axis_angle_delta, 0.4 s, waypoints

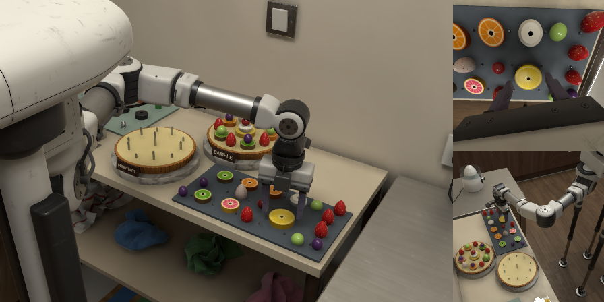R 695 -181 41, -1 0 -100, 25 -97 0, 65. Base. Camera -147 -550 729, 73 45 -51, 54 -84 3

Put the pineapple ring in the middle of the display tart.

position: 0.0 0.0 -1.6; rotation: -0.54 -0.84 0.03 0.1
base: 0.0 0.0 0.0
